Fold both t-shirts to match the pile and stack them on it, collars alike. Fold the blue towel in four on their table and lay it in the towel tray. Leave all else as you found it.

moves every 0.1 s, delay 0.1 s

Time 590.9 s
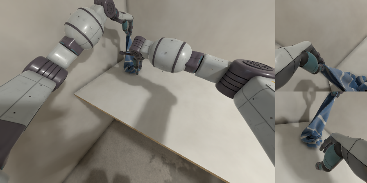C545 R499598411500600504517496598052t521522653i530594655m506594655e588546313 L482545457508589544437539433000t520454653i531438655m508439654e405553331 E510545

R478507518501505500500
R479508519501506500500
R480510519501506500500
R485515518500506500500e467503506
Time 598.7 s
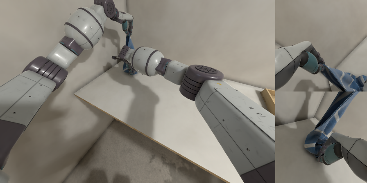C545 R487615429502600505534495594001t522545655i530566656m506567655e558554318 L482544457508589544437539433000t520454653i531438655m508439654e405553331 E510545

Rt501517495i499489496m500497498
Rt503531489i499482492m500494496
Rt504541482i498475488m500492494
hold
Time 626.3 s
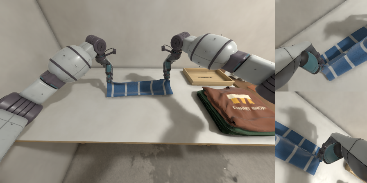C542 R556597403501590456497544590000t519556651i531564655m506562652e619543307 L446599394502590456503456410000t519453653i531438655m506439654e384570304 E500542

R500518514494500499500 L500515513494500500500
R500518514495500500500 L500515512495500500500
R500516512496500500500 L500515510496500500500
R499514510496500499500e482501509 L500514508496500500500
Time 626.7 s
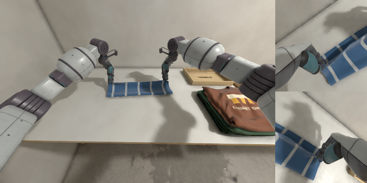C542 R556604408501586449497551586000t519556651i531563655m506562652e610546312 L446605399502586449503449414000t519453653i531438655m506439654e390571308 E500542

R499512508497500499500 L500512507497500500500
R499510507497500500500 L500510506498500500500
R501509505498500500500 L500508505498500500500
R500507504 L500506504
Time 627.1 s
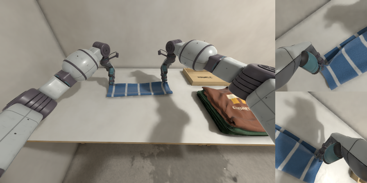C542 R556609411502583445497555583000t519557651i531564655m506563652e605546315 L446609401502584445503445416000t519453653i531438655m506439654e394571310 E500542

R500505503500500499500 L500504503
L500502501500500501500
hold
R500500500500500500500
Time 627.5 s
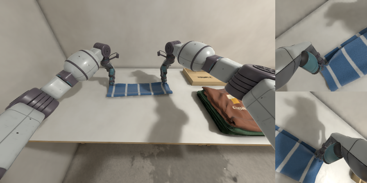C542 R555610412502583445497555583000t519557651i531564655m506563652e603547316 L446610402502583445503445417000t519453653i531439655m506439654e395571311 E500542

hold
hold
R500501503499500500500 L500502502499500500500
R500503505 L500503505
R499504507498500500500 L500504507498500500500
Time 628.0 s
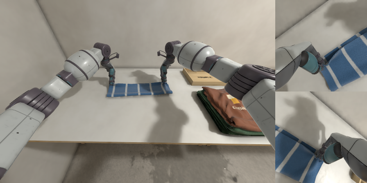C542 R556611412502583444497556583000t519557651i531564655m506563652e601547317 L446611403502583444503444417000t519453653i531439655m506439654e396571312 E500542

R500505507498500500500 L499504508498500500500
R500504507498500500500 L499504507498500500500
R499503505 L499504505
R499502503 L500502503
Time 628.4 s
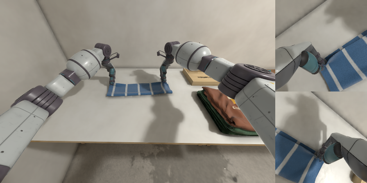C542 R555612415502581442497558581000t519557651i531564655m506563652e597548319 L446612405502581442503442419000t519453653i531439655m506439654e399570313 E500542

L499501501500500500500
hold
hold
hold
hold
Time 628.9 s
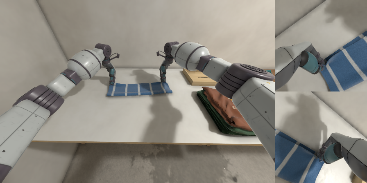C542 R555613415502581442497558581000t519557651i531564655m506563652e595548319 L446613406502581442503442419000t519453653i531439655m506439654e400569313 E500542

R500499499t506523489i497481491m501496498 L500499499t506469487i498519491m501507496
R500497497t504500499i499500498m500510502 L500498497t504490495i499499498m500491499e496497499
R501496496t502475502i498522501m500521503 L500497496t503516500i500476501m500475501
R501497496t501467503i496530501m500526503 L500496496t503527501i500472500m500471501
R500498496i499522501m500518501 L501497496t502530501i500475499m500477500
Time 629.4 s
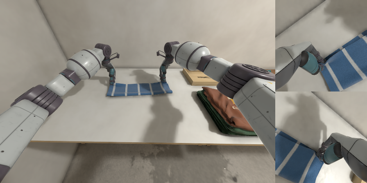C542 R555612414502581442497558581009t521546652i532574655m506577654e597548319 L446612405502581442503442419013t521458652i530426655m506423654e398569313 E500542

R500498497499500500500t500483500i498514499m500513500 L501497496t500515500i500485499m500488500
R501498498 Lt500504500i500494500
Lt500499500
R500498501 L500499502
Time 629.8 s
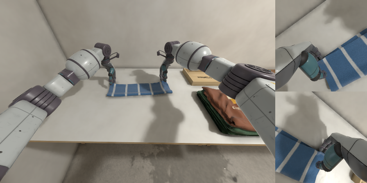C542 R556611413502581441497559581051t522523653i530593654m506594655e598547318 L446611403502581442503442419054t522479653i530405655m506406654e398569312 E500542

R499497503 L500498504
R499495507 L500495507
R500494510 L500493509
R500490514 L500489513
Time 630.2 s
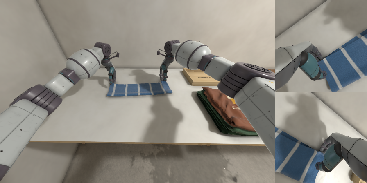C542 R555610414502581441497559581052t521522653i529594654m506594655e596547319 L446610405502581441503441419053t522479653i530405655m506406654e399568313 E500542

R500487515 L500486516
R500483514502500500500 L501484515501502500500
R501481510503499500500 L502482511502505499500
R504481504504499500500 L505482505504508499500
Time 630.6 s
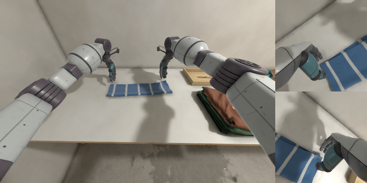C542 R555604421502581442497558581052t521522653i529594654m506594655e589542322 L446604411501581442501442419053t522479653i530405655m506406654e405562318 E500542

R506481499505499500500e520490494 L509481502506511499500
R510481497506500500500 L513483500506512499500
R513482497506500500500 L516484500506512499500
R514484497506499501500 L520485500506512498500
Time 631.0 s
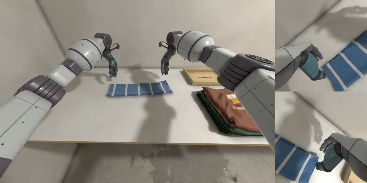C542 R558597421502585447496553585052t521522653i529594654m506594655e595539320 L449598413495585447490447416053t522479653i530405655m506406654e404560318 E500542

R516484497506499501500 L522486500506512498500
R518484497506499501500 L524487499506512498500e502496502
R519485496506500500500 L527488498505512498500
R520486496506500500500 L527490498505512498500
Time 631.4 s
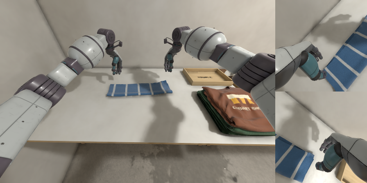C542 R565590420503590456495544590052t521522653i529594654m506594655e609537314 L459591413488590458472456415053t522479653i530405655m506406654e405559318 E500542

R520487496505499501500 L528492498506512498500
R520487496505499501500 L527494499506512499500
R518487496506499501500 L527496499506512498500
R518487495506498501500e523495485 L526498498504512497500
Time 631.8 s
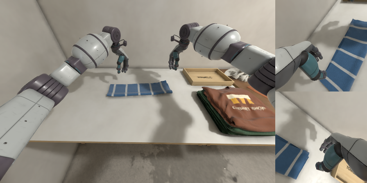C542 R573585419503593464494536593052t521522653i529594654m506594655e618537308 L470588413483593468456464418053t522479653i530405655m506406654e408560319 E500542

R518488495505497501500 L526499497504512496500
R518487495505497501500 L526500497503512495500
R518489494505497501500 L526500497503512495500
R519489493504497501500 L527500496503513495500e507503501
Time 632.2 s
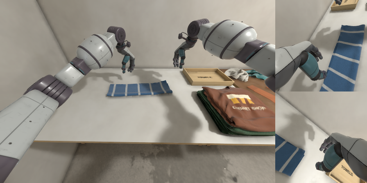C542 R581579417503596472490529595052t521522653i529594654m506594655e627535302 L481588412484596476440471425053t522479653i530405655m506406654e412562320 E500542

R520489492504496501500 L529500494503513495500
R520488492505496501500 L530500494503512495500
R521489491505496501500 L531501493503512495500
R521489491504496501500 L532501493503512495500
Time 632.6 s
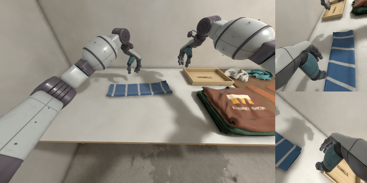C542 R589575414503598478484522596052t521522653i529594654m506594655e634535296 L493588410486598483426479436053t522479653i530405655m506406654e416565321 E500542

R520489490505496502500 L533502492503512495500
R521490490505497502500 L533502492503512495500
R522490489505497501500e519497480 L534501491503512495500
R522490489504496501500 L535501490503513495500
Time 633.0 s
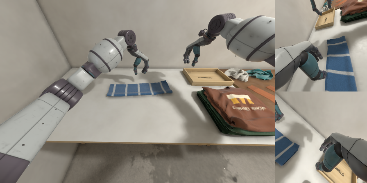C542 R597570410502599485479515597052t521522653i529594654m506594655e642535288 L507589407490599490415487450053t522479653i530405655m506406654e422568321 E500542

R523490488504496501500 L535503490503513495500e516504502
R523491487505496502500 L536503490503512495500
R523491487505497501500 L536503490503511495500
R522494488504497501500 L535504490502511496500
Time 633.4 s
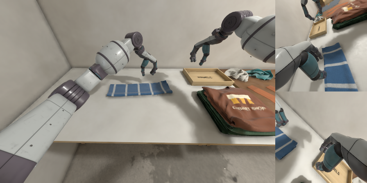C542 R606566406501600493473507596052t521522653i529594654m506594655e649535279 L522590404496600496406495465053t522479653i530405655m506406654e429570322 E500542

R519494490503497501500 L531503492502510496500
R517495491503497501500 L526503493502509497500
R514496493503498501500 L522503493502507497500
R510497494502498501500 L518502494501505498500
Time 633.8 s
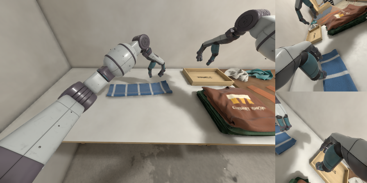C542 R614564402501600498469502595052t521522653i529594654m506594655e654536272 L534591400500600499402500479053t522479653i530405655m506406654e436572322 E500542

R508497495 L514502496501504498500
R506498497501499500500 L509501498501503499500
R504499498 L506501499501502499500
hold
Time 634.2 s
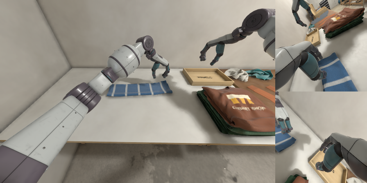C542 R617563400500600500467500595052t521522653i529594654m506594655e655536270 L540592399502600500401502484053t522479653i530405655m506406654e439572322 E500542

hold
hold
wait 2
L503501499
L506502499
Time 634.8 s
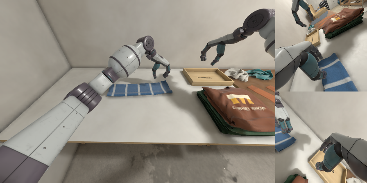C542 R618563400500600500467500595052t521522653i529594654m506594655e655536270 L540592399503600501401503484053t522479653i530405655m506406654e439573322 E500542

L512504500500501500500
L516506501500502501500
L521509500500503501500
L522510500500503501500
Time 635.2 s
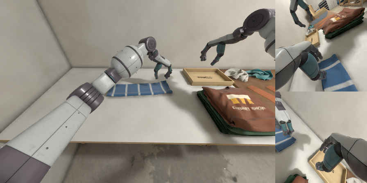C542 R618563400500600500467500595052t521522653i529594654m506594655e655536270 L544593399503600500401503486053t522479653i530405655m506406654e443572322 E500542

L521512500500503501500
L520513500
L519515500500502500500
L518517500500503500500
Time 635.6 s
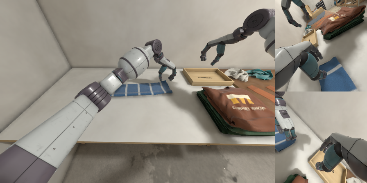C542 R618563400500600500467500595052t521522653i529594654m506594655e655536270 L554599399501600500401501490053t522479653i530405655m506406654e454572322 E500542

L516519500500504501500e514498499
L513521500500503501500e509496501
L510522500e503496501
L507522500501501500500e500497501
